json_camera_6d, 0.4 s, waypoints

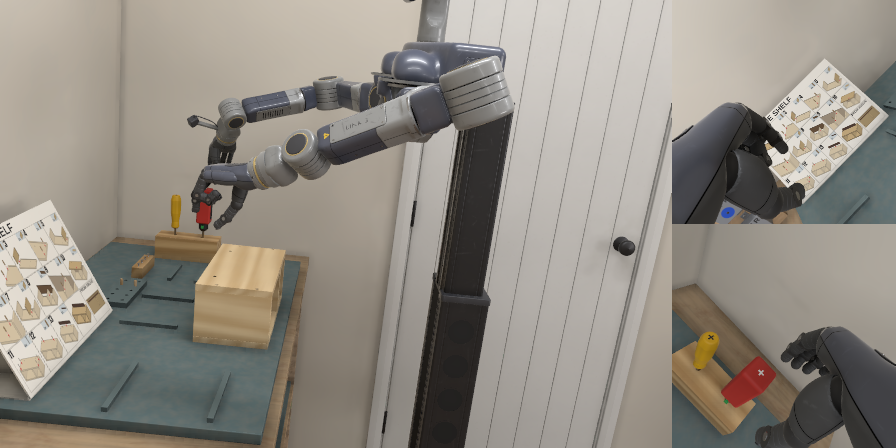R -367 -144 1937, -17 95 27, -28 -31 91, 76, tips 15 1 124, 21 92 125, 4 92 125, -12 93 122, -28 94 107. L -237 -18 1196, -49 80 34, 80 57 -18, 22, tips 15 -21 124, 15 -73 125, 7 -43 74, -10 -40 66, -21 -39 59. Base. Camera 678, 10 -96 -25
{"right": {"position": [-0.367, -0.144, 1.937], "rotation": [-0.945, -0.083, -0.316, -0.277, -0.309, 0.910], "gripper": 0.076, "thumb": [0.015, 0.001, 0.124], "index": [0.021, 0.092, 0.125], "middle": [0.004, 0.092, 0.125], "ring": [-0.012, 0.093, 0.122], "little": [-0.028, 0.094, 0.107]}, "left": {"position": [-0.237, -0.018, 1.196], "rotation": [0.339, -0.183, 0.923, 0.802, 0.569, -0.182], "gripper": 0.022, "thumb": [0.015, -0.021, 0.124], "index": [0.015, -0.073, 0.125], "middle": [0.007, -0.043, 0.074], "ring": [-0.010, -0.040, 0.066], "little": [-0.021, -0.039, 0.059]}, "base": [0.000, 0.000, 0.000]}

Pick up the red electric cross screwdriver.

{"right": {"position": [-0.392, -0.137, 1.963], "rotation": [-0.994, -0.106, -0.018, 0.008, -0.240, 0.971], "gripper": 0.076, "thumb": [0.015, 0.001, 0.124], "index": [0.021, 0.092, 0.125], "middle": [0.004, 0.092, 0.125], "ring": [-0.012, 0.093, 0.122], "little": [-0.028, 0.094, 0.108]}, "left": {"position": [-0.237, -0.018, 1.196], "rotation": [0.339, -0.183, 0.923, 0.802, 0.569, -0.182], "gripper": 0.022, "thumb": [0.015, -0.020, 0.124], "index": [0.015, -0.073, 0.125], "middle": [0.007, -0.043, 0.074], "ring": [-0.010, -0.040, 0.066], "little": [-0.021, -0.039, 0.060]}, "base": [0.000, 0.000, 0.000]}
